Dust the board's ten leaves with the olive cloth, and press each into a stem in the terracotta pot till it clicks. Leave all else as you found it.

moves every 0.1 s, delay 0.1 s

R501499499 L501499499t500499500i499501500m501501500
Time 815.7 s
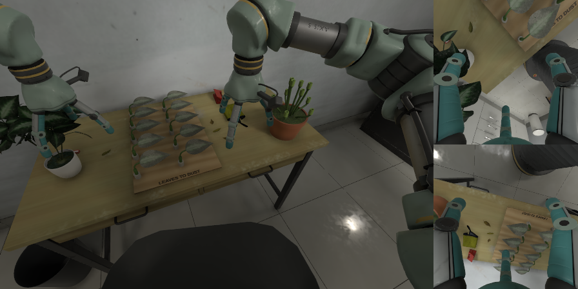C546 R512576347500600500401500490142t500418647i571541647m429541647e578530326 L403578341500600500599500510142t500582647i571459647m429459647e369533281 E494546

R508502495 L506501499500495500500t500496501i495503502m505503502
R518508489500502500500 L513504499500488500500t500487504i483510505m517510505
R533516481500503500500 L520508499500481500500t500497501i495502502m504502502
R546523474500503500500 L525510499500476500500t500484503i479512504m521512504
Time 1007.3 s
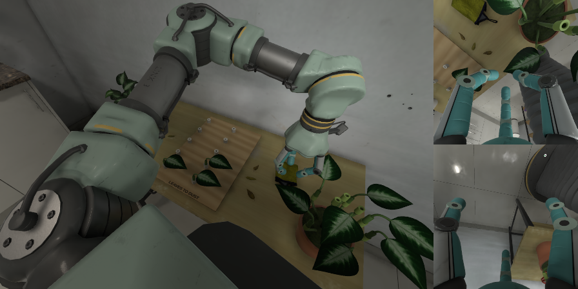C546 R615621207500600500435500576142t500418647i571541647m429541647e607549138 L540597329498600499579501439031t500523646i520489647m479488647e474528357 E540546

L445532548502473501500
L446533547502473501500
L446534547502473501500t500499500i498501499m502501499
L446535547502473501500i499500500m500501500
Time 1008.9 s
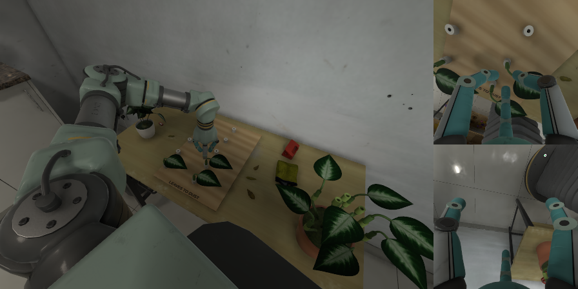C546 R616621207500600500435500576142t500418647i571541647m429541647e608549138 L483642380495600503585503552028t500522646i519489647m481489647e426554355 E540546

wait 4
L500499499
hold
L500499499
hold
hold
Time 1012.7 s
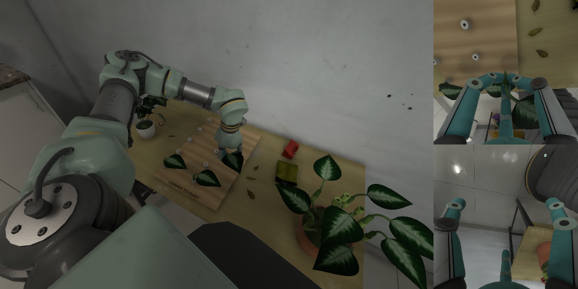C546 R616621207500600500435500576142t500418647i571541647m429541647e608549138 L507628361496600502598504482006t500511646i510495646m491495646e440547359 E540546

L548462458498531499500
L549462458498530499500
L550463458498530499500
L550464458498530499500
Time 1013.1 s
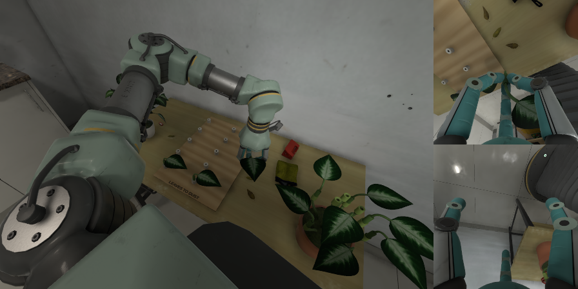C546 R616621207500600500435500576142t500418647i571541647m429541647e608549138 L525614346498600501584503445006t500511646i510495646m491495646e457539360 E540546

L550465458498530499500
L550465458499531499500
L550466457499533499500
L550469457499535498500
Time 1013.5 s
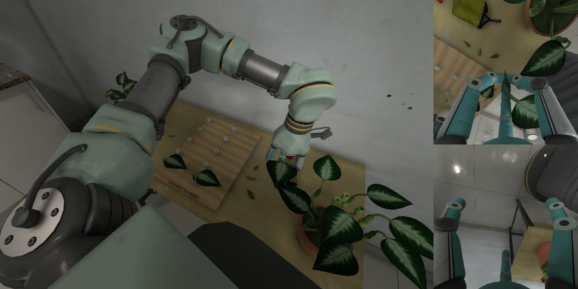C546 R615621207500600500435500576142t500418647i571541647m429541647e607549138 L546600329499600500552501414006t500511646i510495646m491495646e483528354 E540546

L550471458498536498500
L546475461499537498500
L540480466499536498500
L532487472499533498500
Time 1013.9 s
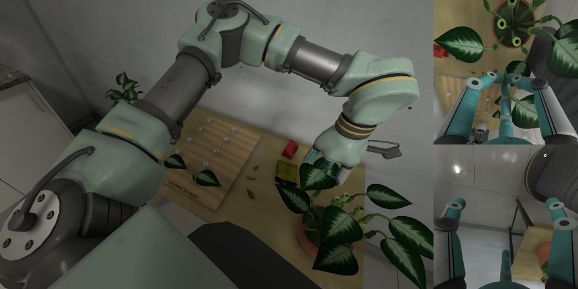C546 R615621207500600500435500576142t500418647i571541647m429541647e607549138 L562592316500600499514499401006t500511646i510495646m491495646e497522347 E540546

L525493478499528498500
L517498485500519499500
L510502491500510499500
L504504495
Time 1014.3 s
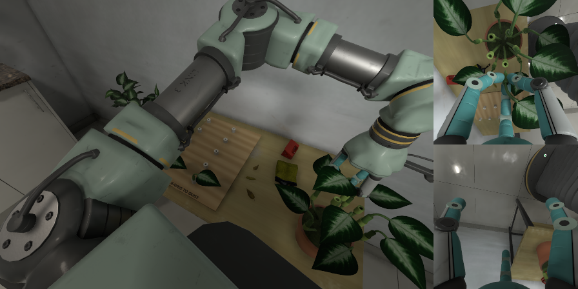C546 R615621207500600500435500576142t500418647i571541647m429541647e607549138 L572590308501600498481499402006t500511646i510494646m491495646e508521340 E540546

L501504498
hold
hold
hold
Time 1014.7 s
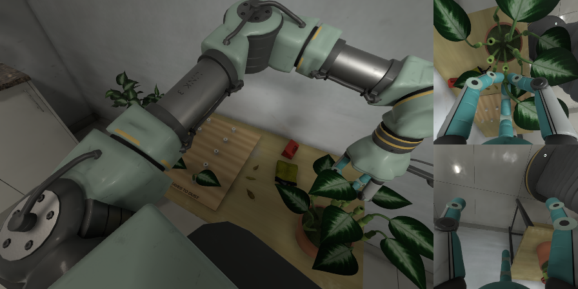C546 R615621207500600500435500576142t500418647i571541647m429541647e607549138 L573591308501600498480499402007t500512646i511494646m491495646e509521339 E540546

hold
hold
hold
L497499500
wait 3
L499503499
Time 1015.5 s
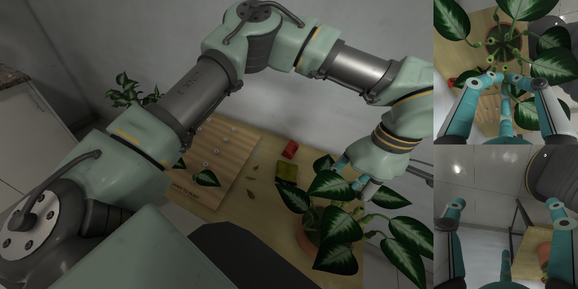C546 R615621207500600500435500576142t500418647i571541647m429541647e607549138 L572592308501600498480499402007t500512646i511494646m491495646e509522340 E540546

L499507499500499501500
L499510499
L499509500
L499509500
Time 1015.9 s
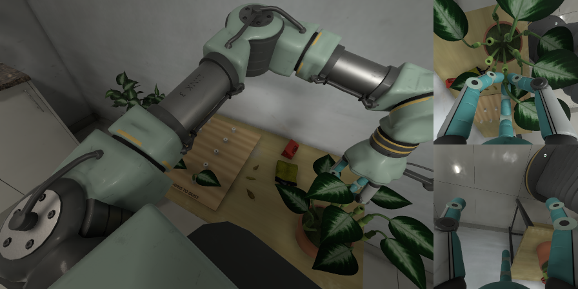C546 R615621207500600500435500576142t500418647i571541647m429541647e607549138 L573594307500600498481498402007t500512646i511494646m491495646e510523339 E540546

L498508500
hold
L498501500
Lt500490495m513505493
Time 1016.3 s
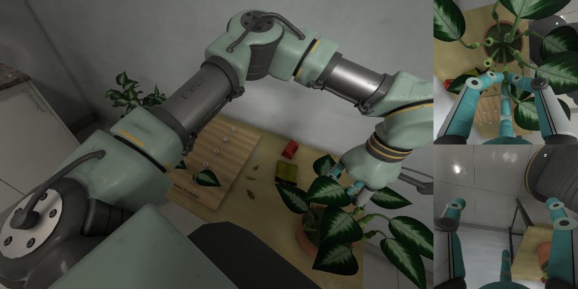C546 R615621207500600500435500576142t500418647i571541647m429541647e607549138 L573597308500600498481498402007t500512646i511494646m491495646e510525340 E540546

hold
hold
L498503500i486508492m513507492
L498507500
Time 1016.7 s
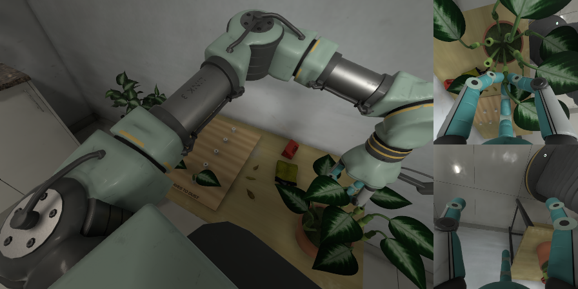C546 R615621207500600500435500576142t500418647i571541647m429541647e607549138 L573597308500600498481498402007t500512646i511494646m491495646e510525340 E540546

L498509500t500489494m514507491
L499508500i485509491
L499508500
L498510500t500487493i483510489m516508490
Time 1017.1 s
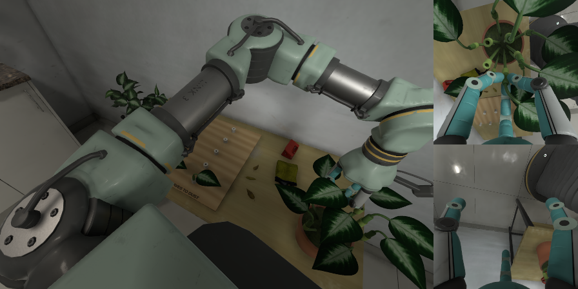C546 R615621207500600500435500576142t500418647i571541647m429541647e607549138 L573600308501600498481498402007t500511646i511494646m491495646e511527340 E540546

L498509500i482511488m518509489
Li482510489
L498508500500500501500m518510488
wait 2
L498502500
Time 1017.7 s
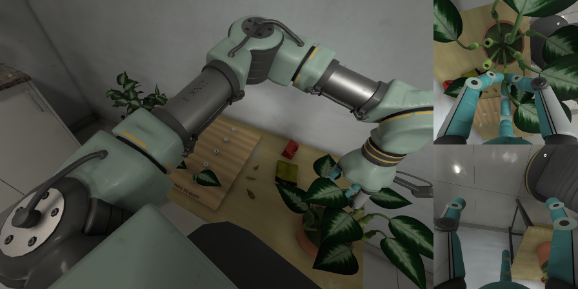C546 R616621207500600500435500576142t500418647i571541647m429541647e608549139 L573600308501600499481499402006t500511645i511494646m491495645e511527341 E540546

L498497500
L498496500
hold
hold
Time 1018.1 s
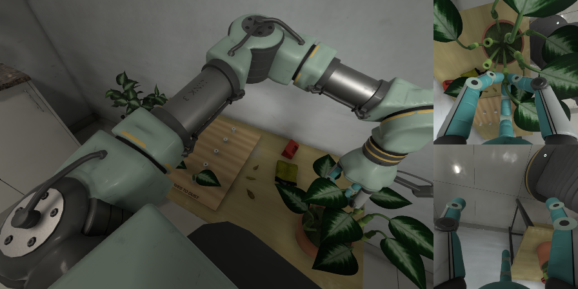C546 R615621207500600500435500576142t500418647i571541647m429541647e607549138 L572600308500600498481498402006t500511646i511494646m491495646e510526340 E540546

L498499500t500490495i486508492m514508492
L499500500t500497499i495503498m505503498
L499500501t500501500i501500500m499500500
Lt500502500i502499500m498499500
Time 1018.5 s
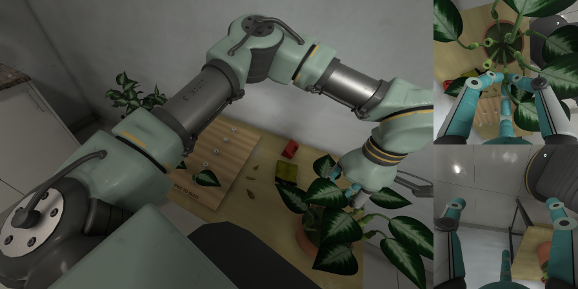C546 R615621207500600500435500576142t500418647i571541647m429541647e607549138 L573600308500600498481499402008t500512646i511494646m490495646e511527340 E540546

L500501502t500503499i503498499m498498499
L500500503t500504500i503498500m497498500
Lt500508500i506496500m493495500
Lt500508501m493496501
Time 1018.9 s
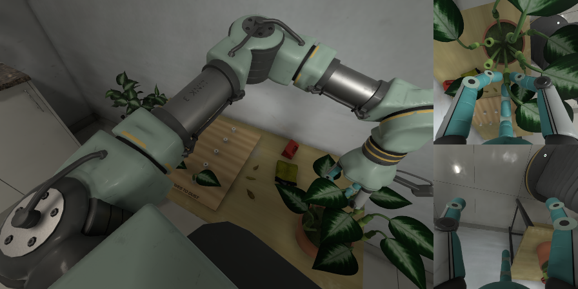C546 R615621207500600500435500576142t500418647i571541647m429541647e607549138 L573600308500600498481498402016t500517646i515492646m488493646e511527340 E540546

Lt500505500
Lt500501500
Lt500499500
L499497500m499499500
L499485500
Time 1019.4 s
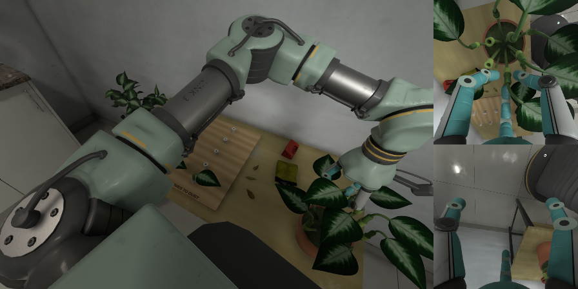C546 R615621207500600500435500576142t500418647i571541647m429541647e607549138 L573600309500600498481498402027t500522646i519490646m482490647e511527340 E540546

L498470500
L497454500
L494448501500497500500
L485454506500483501500
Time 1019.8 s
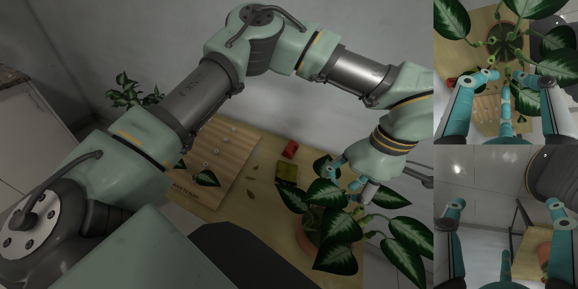C546 R615621207500600500435500576142t500418647i571541647m429541647e607549138 L573589309500600499481499402028t500522646i519490646m481489647e508518338 E540546

L475467512500467501500
L465483517501453501500
L459493521501446501500
L451502525501443501500
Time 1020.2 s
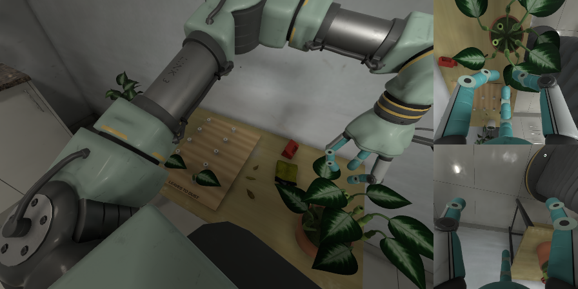C546 R615621207500600500435500576142t500418647i571541647m429541647e607549138 L564578313500600499524499403028t500522646i519490646m481489647e497513343 E540546

L446507527501443501500
L441513530501443501500
L437517531501444501500
L435520533501446501500
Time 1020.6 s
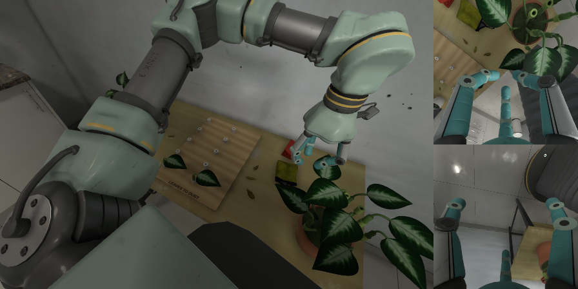C546 R615621207500600500435500576142t500418647i571541647m429541647e607549138 L548581322499600500576500435028t500522646i519490646m481489647e483515350 E540546

L435522533501448501500
L436524533501451501500
L436526532501452501500
L437527532501454501500
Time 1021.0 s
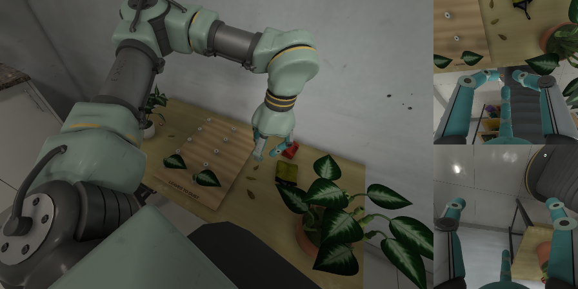C546 R615621207500600500435500576142t500418647i571541647m429541647e608549138 L524589334499600500600501497028t500522646i519490646m481489647e459523357 E540546

L437528532502454501500
L438528532502455501500
L438529531502455501500
L438531531502455500500
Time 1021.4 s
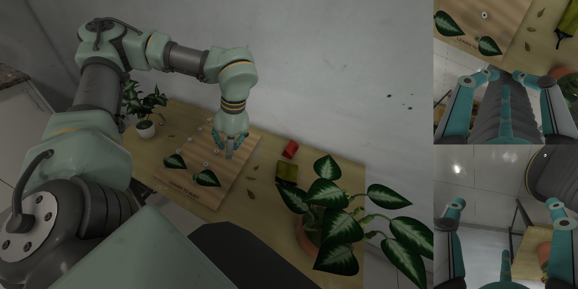C546 R616621207500600500435500576142t500418647i571541647m429541647e608549138 L499601347497600501581502558028t500522646i519490646m481489647e428535355 E540546

L438531531502455500500
L439532531503454500500
L440533531503453501500
L440534530503451500500
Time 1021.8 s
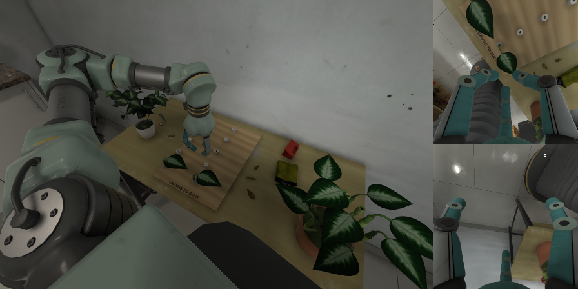C546 R616621207500600500435500576142t500418647i571541647m429541647e608549138 L479611357497600501542500591028t500522646i519490646m481489647e412543348 E540546

L441534530503449500500
L442534529503447500500
L445534528503445500500
L450533525504444500500
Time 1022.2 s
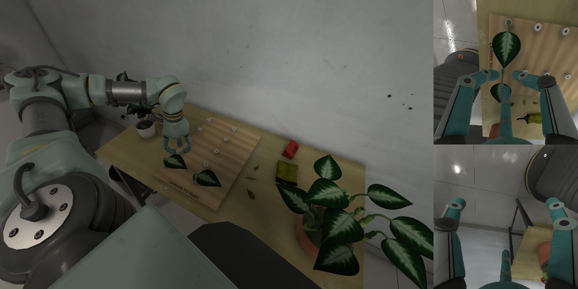C546 R616621207500600500435500576142t500418647i571541647m429541647e608549138 L455626370496600502471497596028t500522646i519490646m481489647e396551337 E540546

L456531522504445499500
L465527518503455499500
L473523514503467499500
L482517509502482500500
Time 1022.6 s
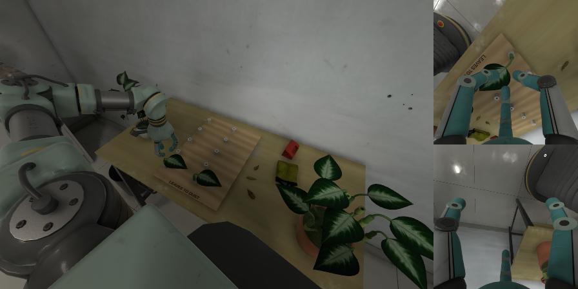C546 R616621207500600500435500576142t500418647i571541647m429541647e608549138 L440637378495600502420495559028t500522646i519490646m481489647e393552334 E540546

L489512504501492500500
L495507502
L498504500
hold
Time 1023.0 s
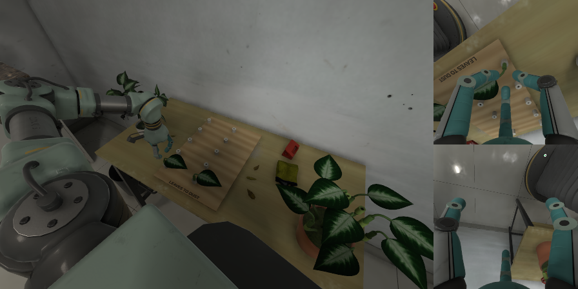C546 R616621207500600500435500576142t500418647i571541647m429541647e608549138 L436642380495600503413494550028t500522646i519490646m481489647e393552334 E540546

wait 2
L499499499
hold
L499505499
L500516499
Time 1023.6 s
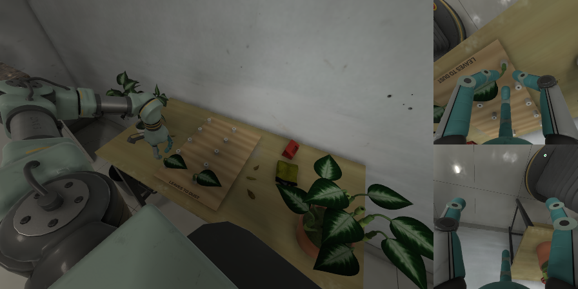C546 R616621207500600500435500576142t500418647i571541647m429541647e608549138 L436643380495600503414494550028t500522646i519490646m481489647e393553334 E540546

L500526499
L500529500e513503514
L500527500t500495500i496502500m504503500
L501523500
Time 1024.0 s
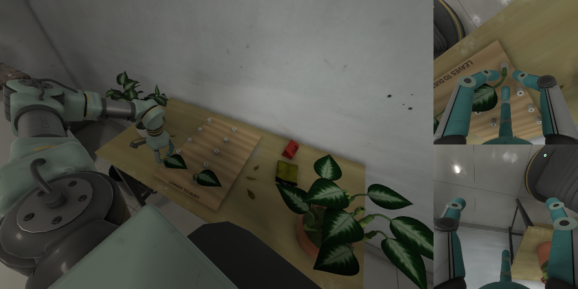C546 R616621207500600500435500576142t500418647i571541647m429541647e608549138 L436652380495600503414494550028t500522647i519490646m481489647e398554338 E540546

L501518498t500495500m504503500
Lt500495500i496502500m505502500
Lt500495500m505502500
Lt500495500i496502500m505502500
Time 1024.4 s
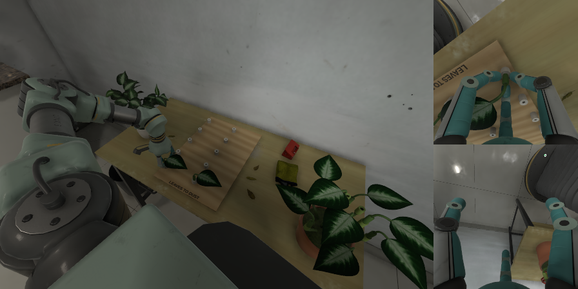C546 R616621207500600500435500576142t500418647i571541647m429541647e608549138 L436658380495600503414494550017t500516647i515492646m485492647e400555340 E540546

Lt500495500i496502500m505503500
Lt500499500m501501500
Lt500501499i496502500
Lt500494497i494504497m508505496
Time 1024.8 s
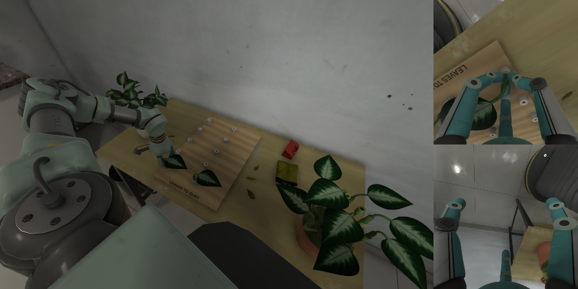C546 R616621207500600500435500576142t500418647i571541647m429541647e608549138 L436658380495600503414494550010t500513647i512493647m489493648e400555340 E540546

Lt500488494i488507492m515509491
Lt500487494i488507492m516509490
Lm515509491
Lt500489495
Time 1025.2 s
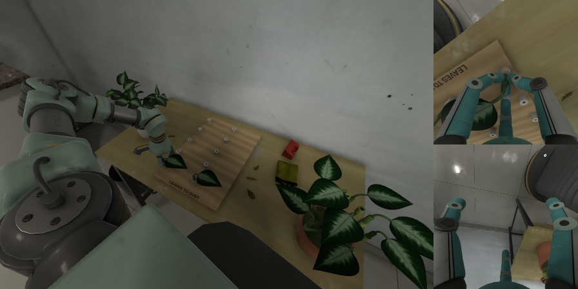C546 R616621207500600500435500576142t500418647i571541647m429541647e608549138 L436658380495600503414494550007t500511646i510494646m490494647e400555340 E540546

hold
hold
L501499499
hold
hold
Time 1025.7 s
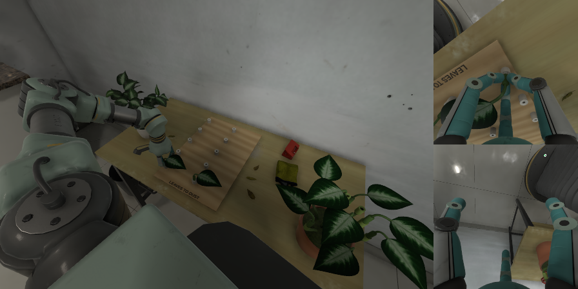C546 R616621207500600500435500576142t500418647i571541647m429541647e608549138 L437658380495600503414494550007t500511646i510494646m490494647e400555340 E540546

hold
L500488498
L502477498
L507468495500505500500
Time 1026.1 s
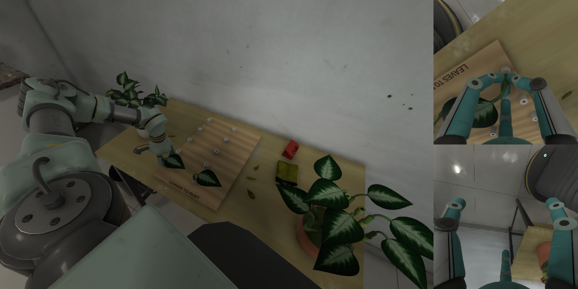C546 R616621207500600500435500576142t500418647i571541647m429541647e608549138 L437656380495600503414494550006t500511646i510494646m490494647e399555340 E540546

L515466492499513500500
L525465487498529501500
L535465483497544501500
L545463478497554501500
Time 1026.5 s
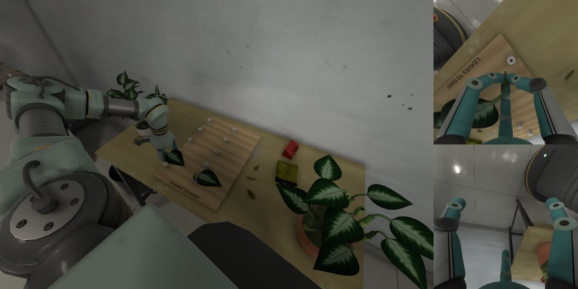C546 R616621207500600500435500576142t500418647i571541647m429541647e608549138 L443644377495600503427494568006t500511646i510494646m490494647e396553337 E540546

L552461475497556501500
Re501501501 L556460473497554501500i487508492m514509491e524488519
L558460472497550501500t500490495i488507492e531485522
L560461471497547500500e536483525
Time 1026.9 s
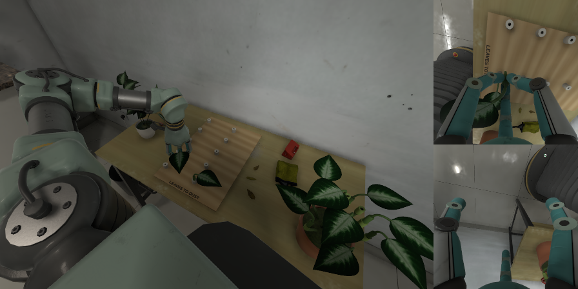C546 R616621207500600500435500576142t500418647i571541647m429541647e608549138 L465629367496600503496497600006t500510646i510494646m490494647e404549344 E540546

L560462470498545500500e544480526
L560463470498543500500
L560463470498542500500
L561465470498541500500
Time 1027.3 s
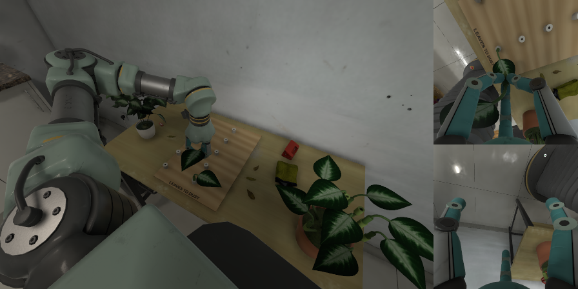C546 R616622207500600500435500576142t500418647i571541647m429541647e608549138 L487616356496600502549500587006t500510646i510494646m490494647e421542353 E540546

L561465470498540500500
L562466470498540500500e567470512
L562467470498540500500
L562468470498540500500
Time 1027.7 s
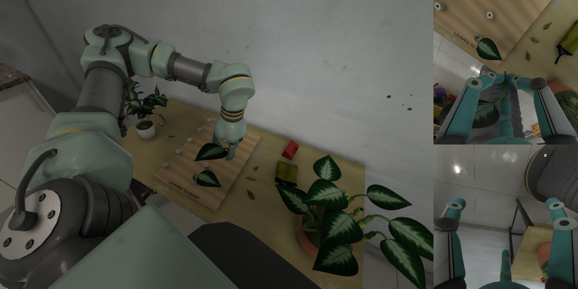C546 R616622207500600500435500576142t500418647i571541647m429541647e608549138 L507605347497600502582502557006t500510646i510494645m490494647e438534357 E540546

L562469469498541499500
L563470469498542499500
L563472469499543499500
L564474469499544499500
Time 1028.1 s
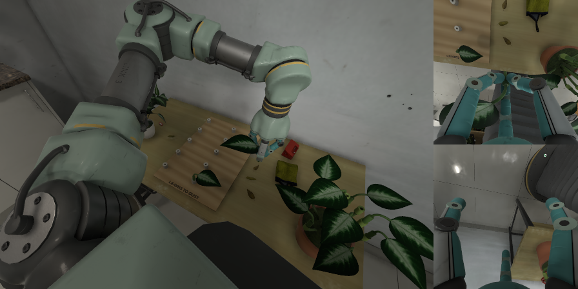C546 R616621207500600500435500576142t500418647i571541647m429541647e607549138 L534592335498600501600502501006t500510646i510494645m490494647e469521356 E540546

L564476469499546499500
L564479469498549499500
L564482469499553499500m514509491
L560488471499555499500t500488493i486508491m516510489
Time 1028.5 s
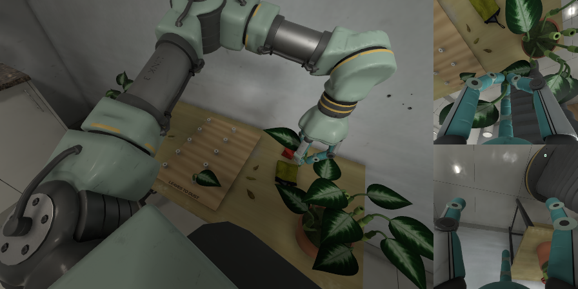C546 R615621207500600500435500576142t500418647i571541647m429541647e607549138 L555586325498600500587502450006t500510646i510494645m490494647e487517350 E540546

L555495473499555499500t500486493i485509490m518511488
L546503477499552499500t500486492i484510489m519512487
L538510481499547499500
L528517487500534498500
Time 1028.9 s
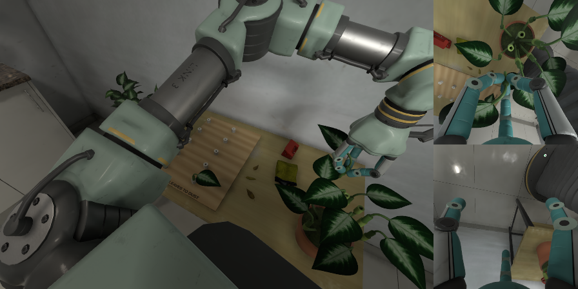C546 R615621207500600500435500576142t500418647i571541647m429541647e607549138 L576585315499600500530500405005t500510646i510495645m491494646e510516336 E540546

L519522491500519498500t500489494i486508491m516511489
L510521494500508499500t500491496i489507494m513509492
L504516497
L501509499
